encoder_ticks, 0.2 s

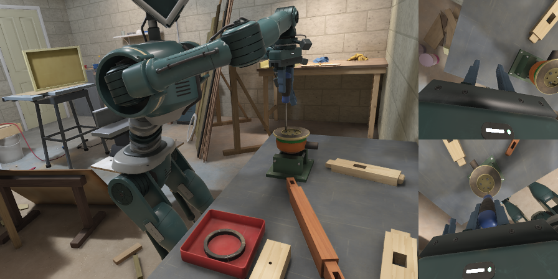R joints 103 -1 -83 76 -79 99 -68, 430 80 1053, 0 0 -100, -55 -84 0, 28. L joints 88 69 -84 119 77 -83 -130, 452 293 958, 31 0 -95, -2 -100 -1, 38. Torso joints 360. Base. Camera 468 -843 1227, -31 89 -34, 95 29 -10
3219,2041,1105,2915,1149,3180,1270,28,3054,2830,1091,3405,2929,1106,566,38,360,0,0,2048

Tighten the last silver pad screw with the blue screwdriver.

3205,2040,1121,2915,1132,3192,937,0,3054,2830,1091,3405,2929,1106,566,38,360,0,0,2048
